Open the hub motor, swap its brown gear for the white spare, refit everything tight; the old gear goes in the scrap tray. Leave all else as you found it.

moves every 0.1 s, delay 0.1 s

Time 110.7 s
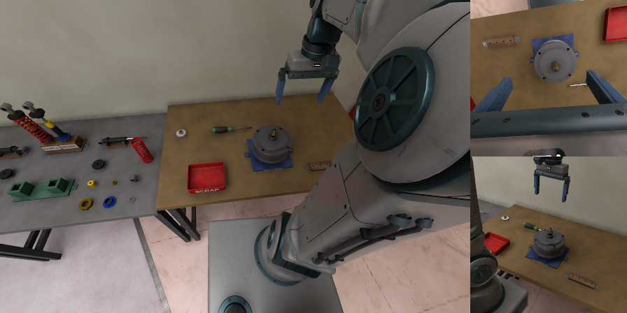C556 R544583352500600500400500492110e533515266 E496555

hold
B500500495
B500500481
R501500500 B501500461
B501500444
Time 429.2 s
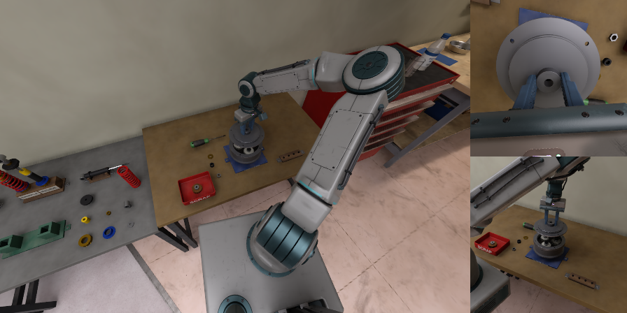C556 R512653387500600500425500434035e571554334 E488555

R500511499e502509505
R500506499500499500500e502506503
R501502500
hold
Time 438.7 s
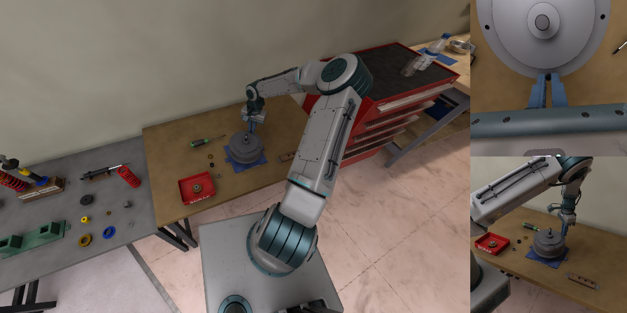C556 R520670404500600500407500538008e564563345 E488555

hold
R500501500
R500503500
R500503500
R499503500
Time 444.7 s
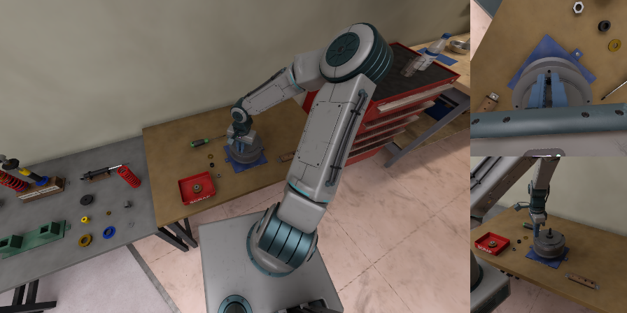C556 R505665369500600500408500538008e556545333 E488555

hold
hold
hold
R499503499
R498505497
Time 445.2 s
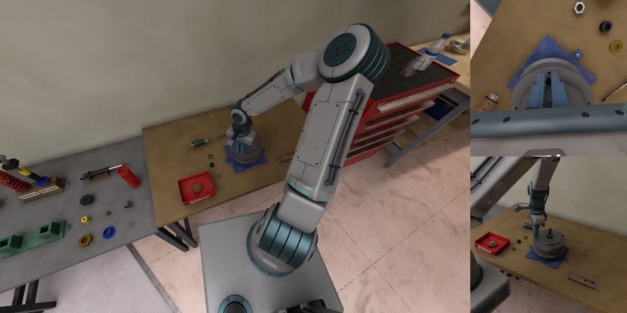C556 R505666369500600500408500538008e555545334 E488555

R498506498
R500505499
R501505500
R500504500
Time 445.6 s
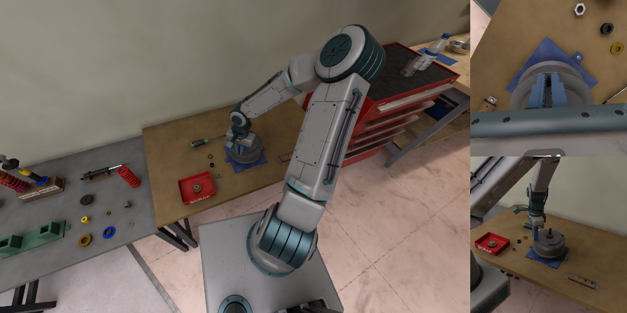C556 R505669369500600500408500538008e554546335 E488555

R500503500
R500502500
hold
hold
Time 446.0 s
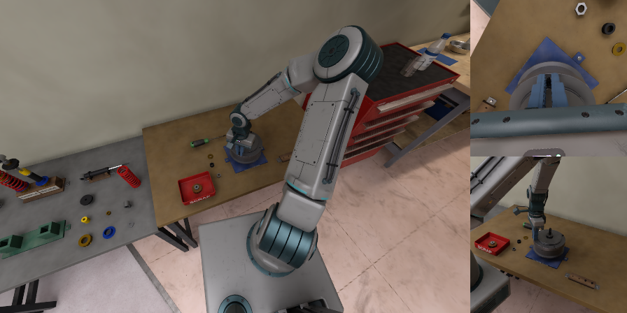C556 R505670369500600500408500538008e554546336 E488555

hold
R500501500
R500503500
R500504500
R500503500
hold
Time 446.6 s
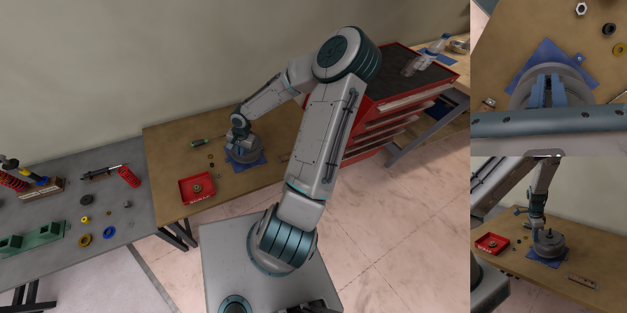C556 R505671369500600500408500538008e554547336 E488555

hold
R500500500500500500515
hold
hold
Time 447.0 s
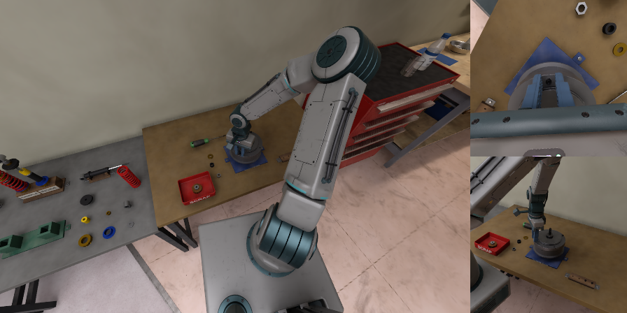C556 R505671369500600500408500538022e553547337 E488555

hold
R501496500500499500500e506501498
R502489500500497500500
R510484502500491500500
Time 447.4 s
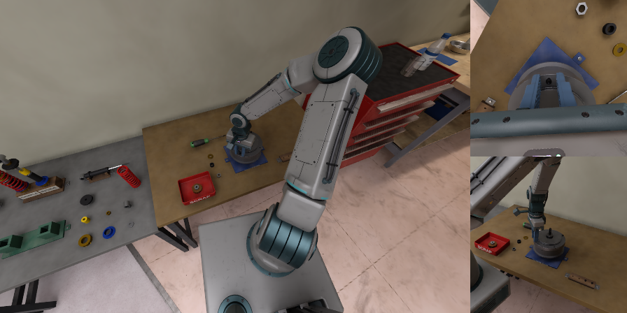C556 R505670369500600500407500537022e554547336 E488555

R524482506500483500500
R539487510500475501500
R551494512500470501500e544509483
R555501513501467500500e546515484
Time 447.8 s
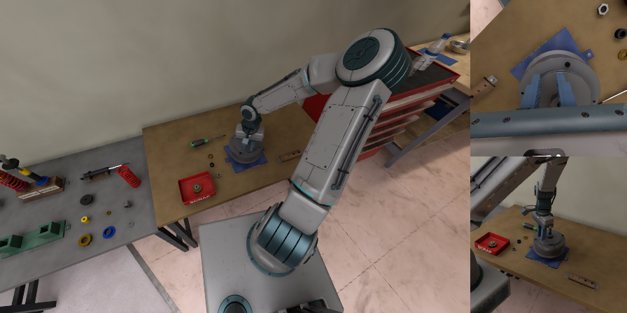C556 R517664372500600500401500511022e564546331 E488555

R555505513501467500500e544519485
R555508512500466500500e541521486
R555511512500466500500e539524487
R554515513501466500500e536526488
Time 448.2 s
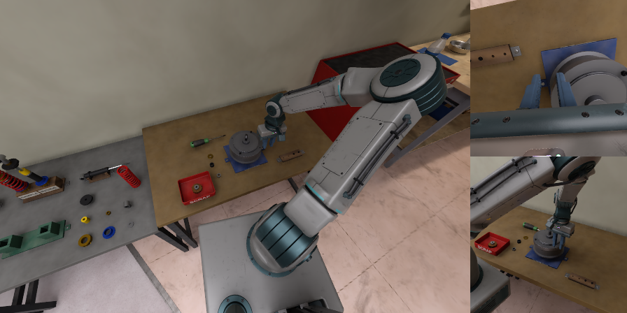C556 R540666377500600500407500464022e582553324 E488555

R553517512501467500500e533528488
R552521512501467499500e530530490
R550525511501466499500e527533492
R545529510501467499500e524534494
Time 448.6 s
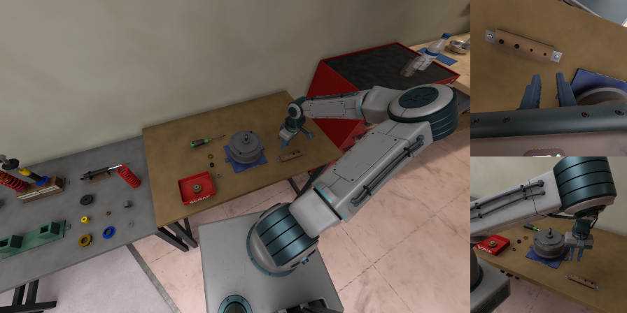C556 R561674382500600500434500425022e597565319 E488555

R539532509500470500500
R528532506500474500500
R517531504501479499500
R507524502501485499500
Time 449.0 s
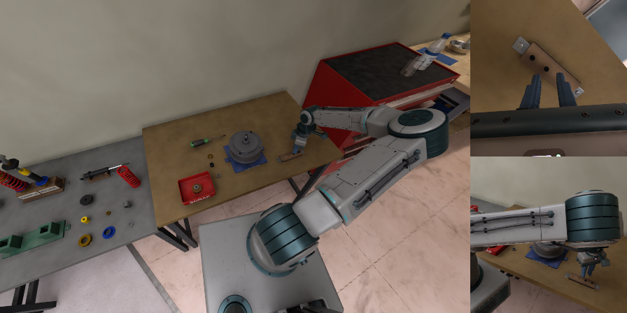C556 R576687385499600499469499405022e605579318 E488555

R502517500
R500510500500498500500
hold
hold
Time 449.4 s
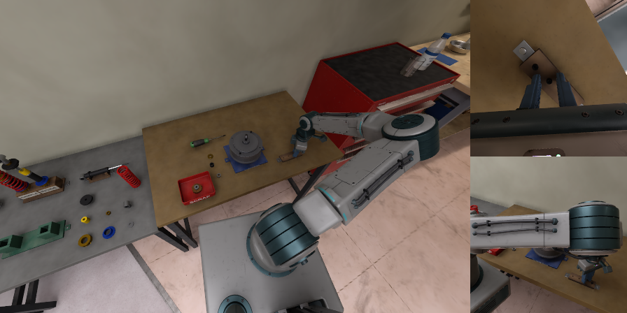C556 R577693386500600500479500402022e606584320 E488555

hold
R500500500500500500478
hold
hold
hold
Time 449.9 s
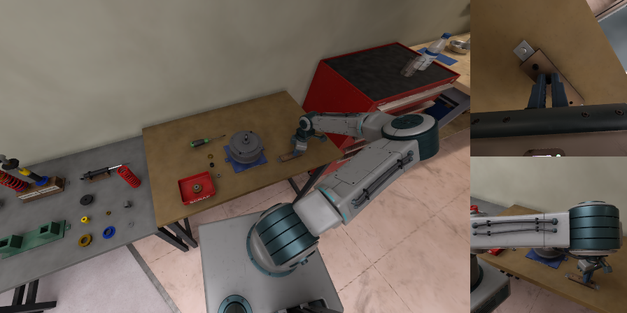C556 R577693386500600500479500402007e606585320 E488555

R500496500e502500497
R499488500e502496495
R496477499500501500500
R489466498500503500500
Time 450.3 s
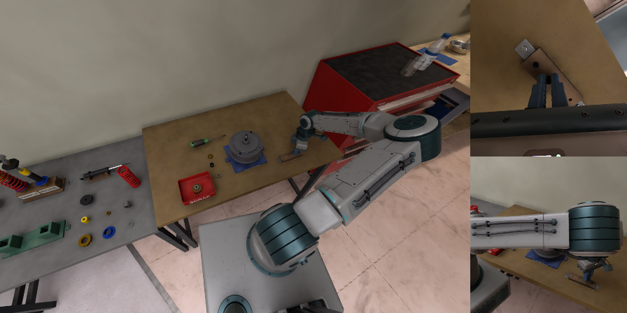C556 R577690386500600500479500402007e606584319 E488555

R478461497500504500500
R467461497500504500500e487472499
R459466496500504500500e485475503
R454471495500505500500e482477507
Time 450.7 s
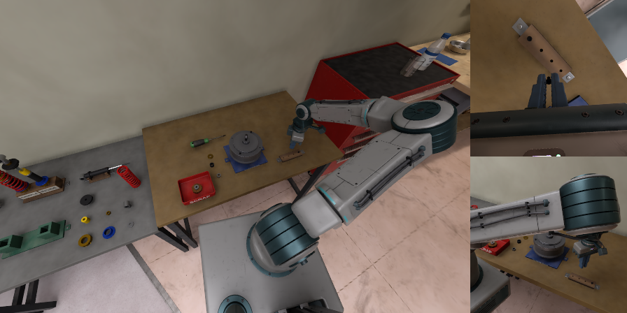C556 R567675384500600500473500404007e603573317 E488555

R452475494500505500500e480479510
R449480494499504501500
R451484494499504501500
R454489495499504501500
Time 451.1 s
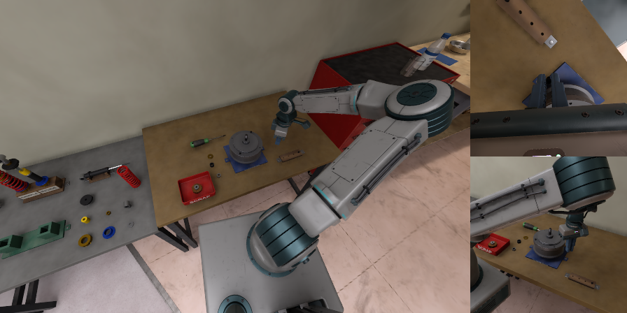C556 R546665382500600500467500406007e595564321 E488555

R460494495500503500500e481493515
R467500496500503500500e485498514
R478505497
R488509499
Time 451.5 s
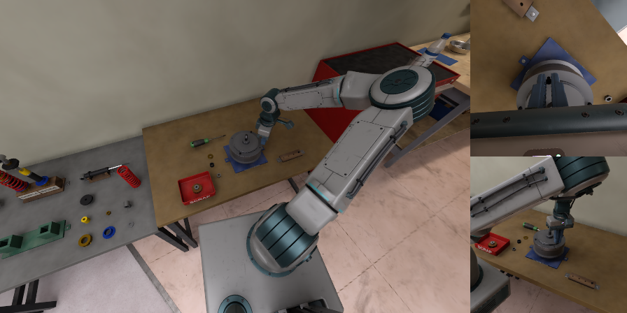C556 R531663380500600500463500407007e586560327 E488555

R496508500
R500504500500501500500
hold
hold
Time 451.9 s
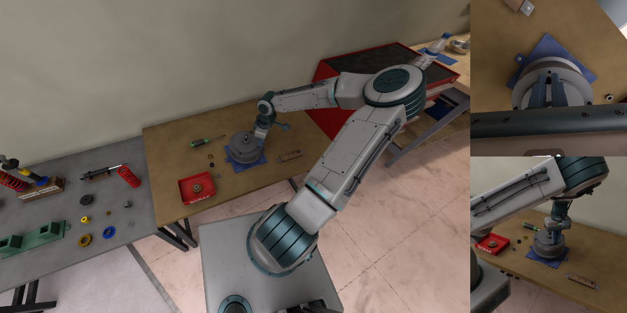C556 R529666380500600500462500408007e584561330 E488555

hold
R502503499
R503506497
R502506497
R501505498
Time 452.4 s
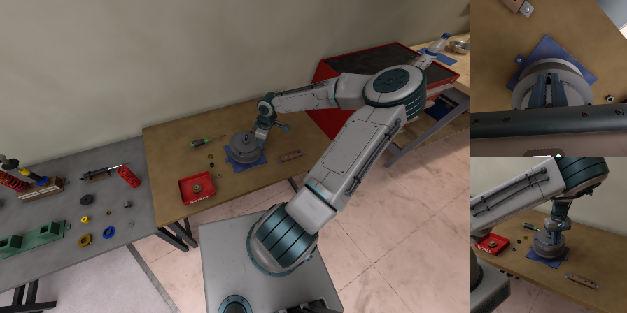C556 R530667379500600500462500408007e585561330 E488555

R500505499
R500504500
R499503500
R500502500
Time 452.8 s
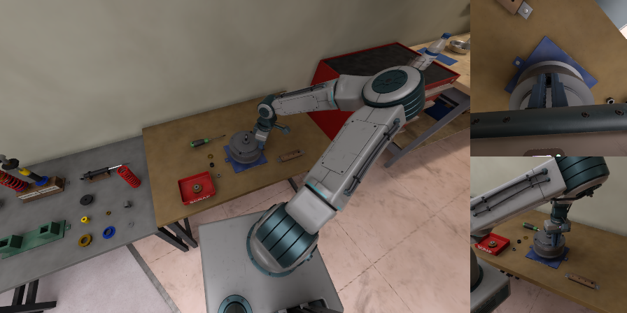C556 R530669379500600500462500408007e585562330 E488555

hold
hold
hold
R499502500
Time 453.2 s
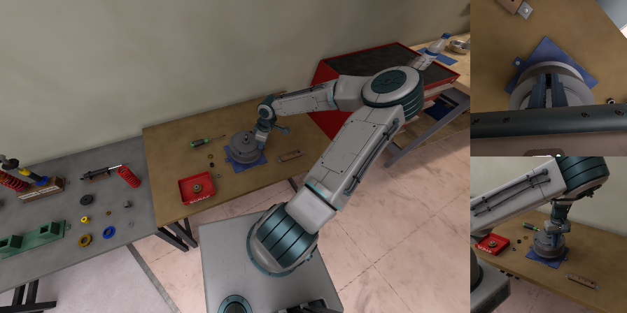C556 R530670379500600500462500408007e585562331 E488555

R499503500
R499503500
R500504500
hold
hold
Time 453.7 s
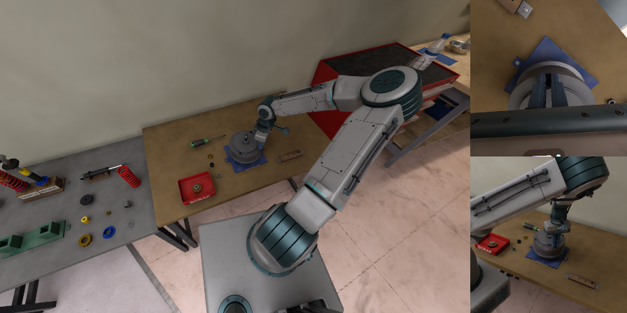C556 R530670379500600500462500408007e584563331 E488555

R499501501
R499499501
hold
R499500500
R500502500
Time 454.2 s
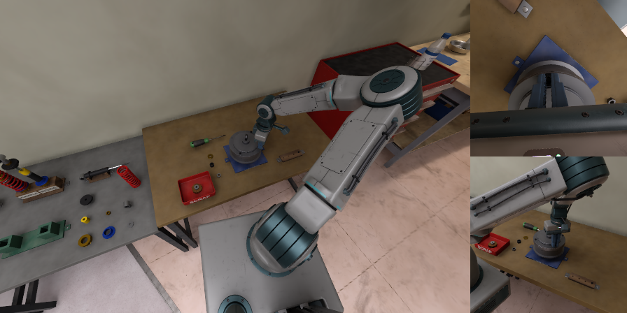C556 R530670379500600500462500408007e584562331 E488555

R500503500
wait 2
R501500499e504503499
R502499499
hold
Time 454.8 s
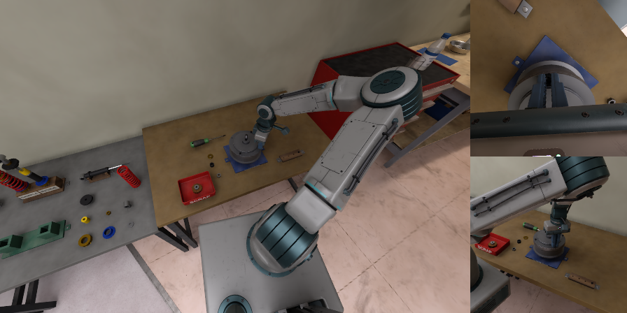C556 R530670379500600500462500408007e585563331 E488555

R501500500
R500502500
R500503500
hold
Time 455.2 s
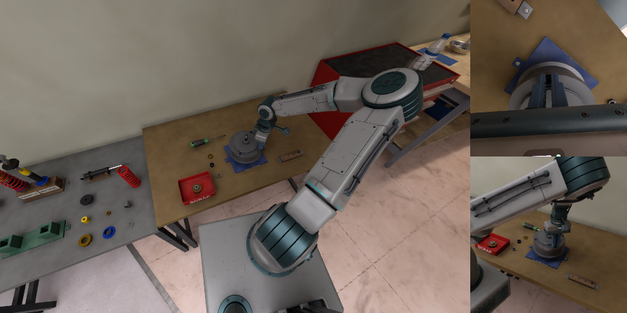C556 R530671379500600501462501408008e585563331 E488555

hold
hold
R500500498500500500515
hold
R500500499
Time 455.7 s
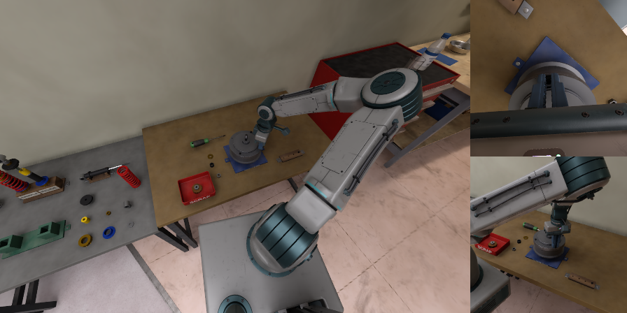C556 R530671379500600501462501408012e585564331 E488555

hold
R500497501
R500491500
R507488501500499500500
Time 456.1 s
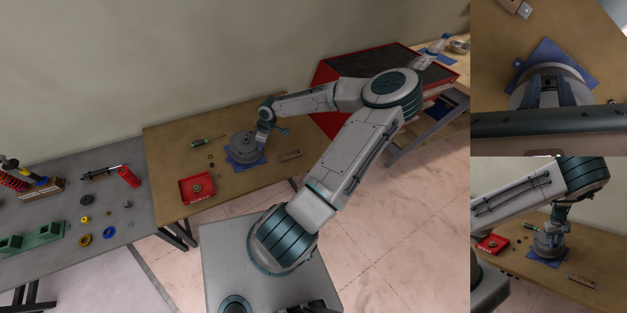C556 R530671379500600500462500408022e585563331 E488555

R518489503500498500500
R532495506500497500500
R543501508500497500500e522509483
R549507509500496500500
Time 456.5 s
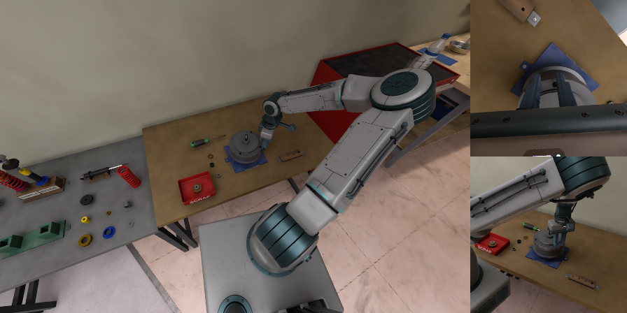C556 R537667380500600500464500407022e588561326 E488555

R551512509500496500500
R550515509500496500500
R548518509500496500500e520521490
R547521509500496500500e519524492
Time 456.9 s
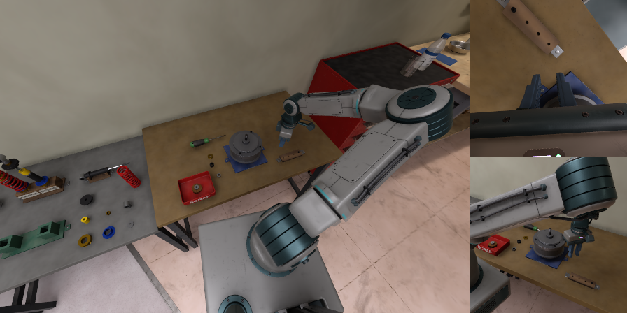C556 R557671384500600500469500405022e598567320 E488555

R546525509500496500500e517525494
R540527507501496499500e513523497
R532529505501496499500e511525500
R522529504
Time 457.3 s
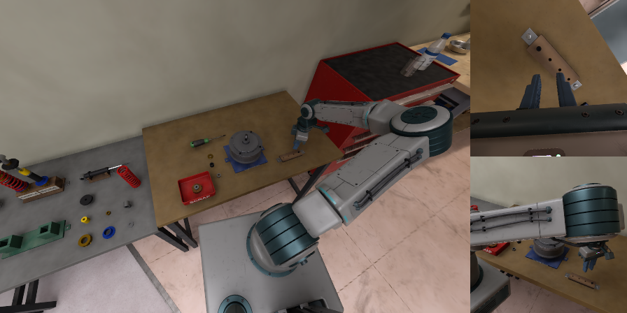C556 R576680388500600500475500403022e605578317 E488555

R513527503500498500500
R505521501500498500500
R501515500
R500509500
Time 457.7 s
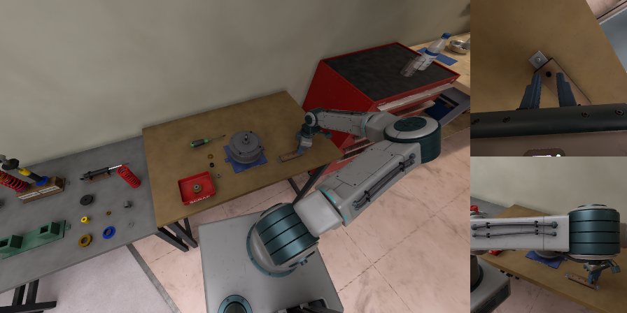C556 R583691389500600500478500402022e607586319 E488555

hold
hold
hold
R500500500500500500478
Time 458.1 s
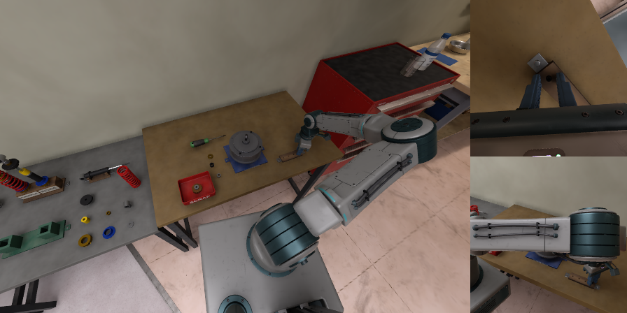C556 R583694389500600500479500402022e607587320 E488555

hold
hold
hold
R499495500
R499487499
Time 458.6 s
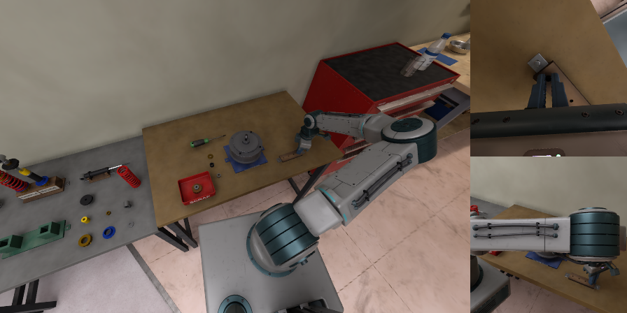C556 R583694389500600500479500402008e607587320 E488555

R494476500500501500500e498485495
R486466501500502500500e495479496
R474461502500502500500e490475500
R464461503500502500500e486474504
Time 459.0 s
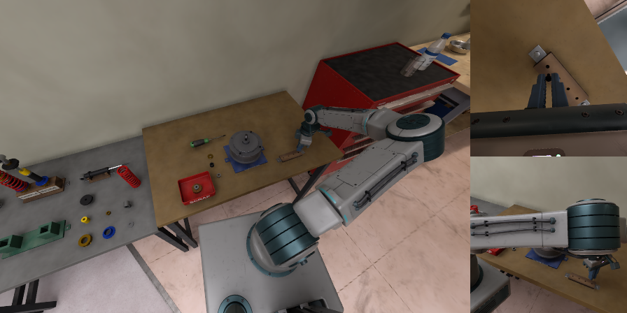C556 R580685389500600500477500403008e606581318 E488555

R458464503500502500500e483475508
R455467503499503500500e481477510
R452470503e479480513
R451473503500503500500e478482513
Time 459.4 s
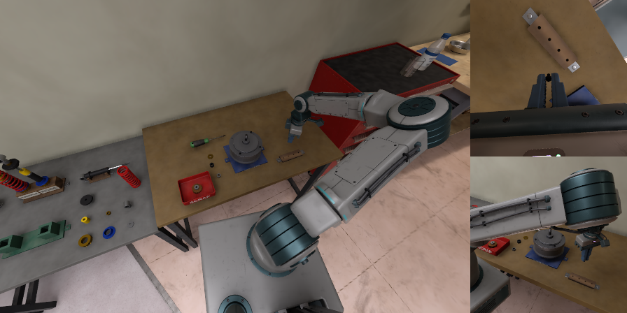C556 R564670390500600500474500403008e599571321 E488555

R450475504500503500500e477484515
R449477504e476486516
R448479504500502501500e474488517
R447482503500503501500e473490518
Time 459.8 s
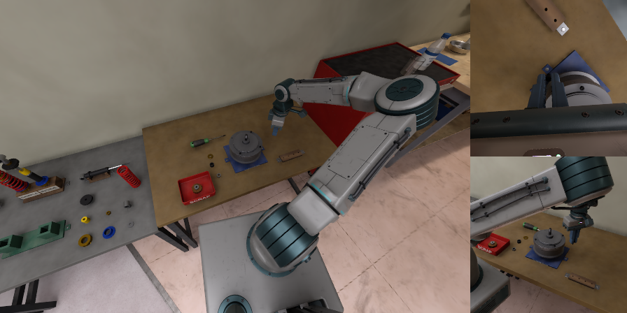C556 R543659391501600500471500404008e589563327 E488555

R447484503500503500500e471492520
R446488504500502500500e469495522
R445493504500502500500e468499523
R445498504500503500500e466502524
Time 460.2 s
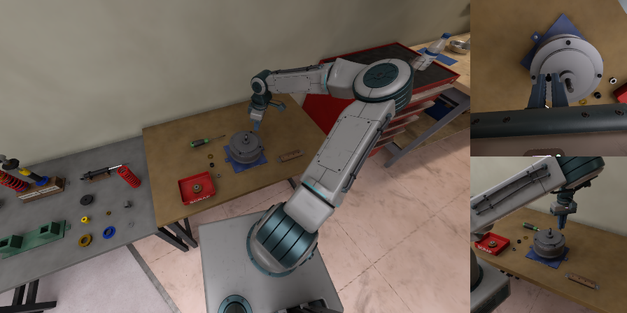C556 R521653392500600500467500406008e577560335 E488555

R448507503e467507524
R455518503500502500500
R467526502500502500500
R480528501500502501500
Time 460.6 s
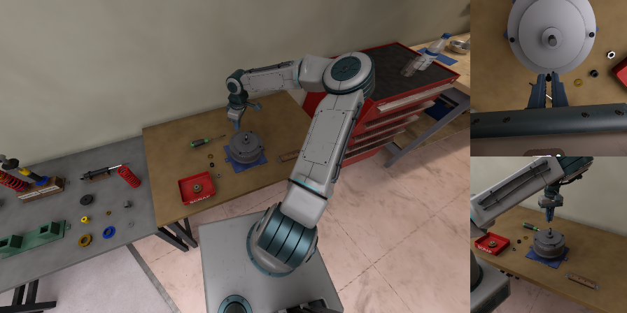C556 R500655394501600500464500407008e564562345 E488555

R491524500
R498518500500501500500
R499511500
hold
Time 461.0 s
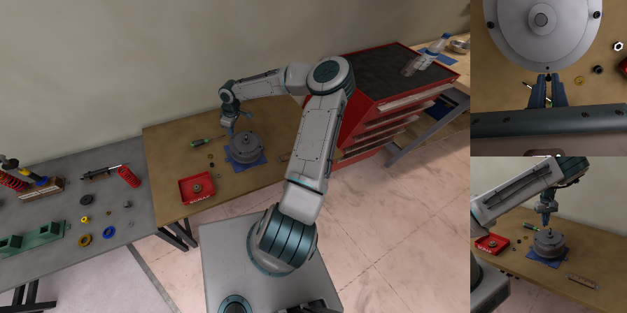C556 R494665394500600500462500407008e559567350 E488555

hold
hold
hold
R503502500
R504505500
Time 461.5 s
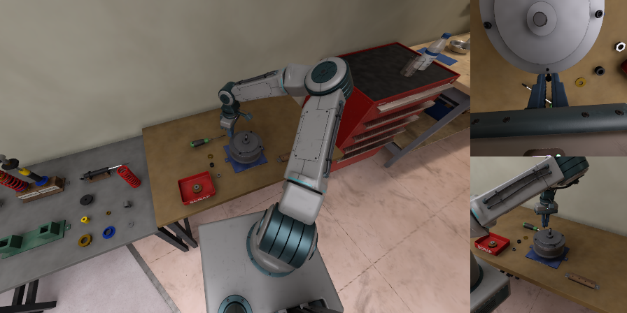C556 R494666394500600500462500408008e558568350 E488555

R503506500e505506502
R501505500e503506502
R500504500
R500504500
